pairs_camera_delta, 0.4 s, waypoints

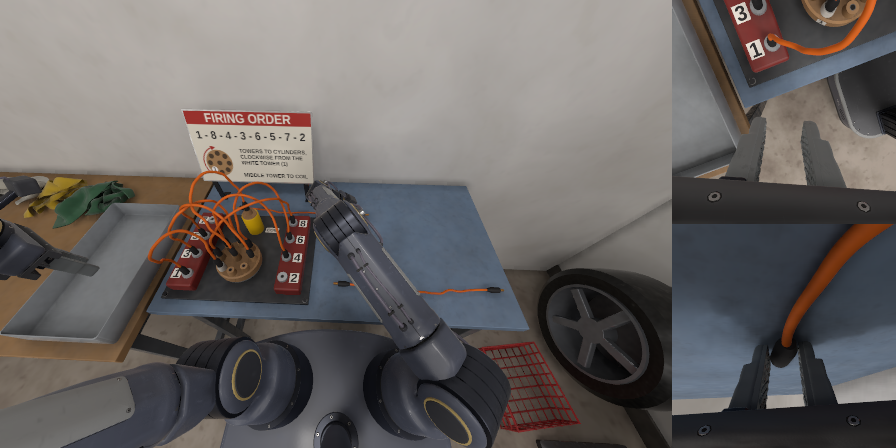R 97 -41 889, 69 27 67, -27 -77 58, 23. L -485 79 429, 10 45 89, 88 38 -29, 28. Base. Head 3 53. Camera 701, 0 -60 -80

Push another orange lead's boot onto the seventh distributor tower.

R: position x=+3 y=-2 z=-3 rotation rx=+0.1 ry=-0.1 rz=+0.1 grip=-22 | base forward=+0 left=+0 turn_left=+0.0
